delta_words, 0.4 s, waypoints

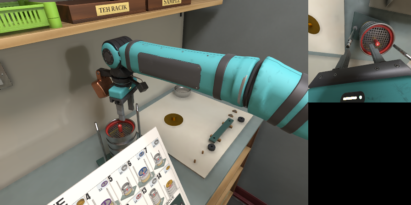R -114 392 525, -2 100 1, -38 0 -93, 58. Base. Camera 1407, -2 56 83, 100 3 0

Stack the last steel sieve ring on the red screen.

R right 80 down 42 away 144 tipaway 2 cw 1 tipleft 4 B500500500
